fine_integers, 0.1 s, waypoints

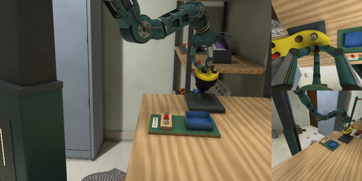R 618 -106 1009, 12 -3 -99, -99 4 -12, 17, tips 0 -16 153, 15 8 153, -15 9 152. Base. Camera -434 -690 1207, 71 66 -25, 68 -73 1
61825,-10562,100887,-21177,22181,-1590,1712,0,-1637,15254,1456,841,15265,-1507,870,15246,0,0,0

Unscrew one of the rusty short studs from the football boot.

61787,-10578,100789,-21633,21773,-1484,914,0,-1531,15237,965,546,15264,-1118,626,15247,2,0,0
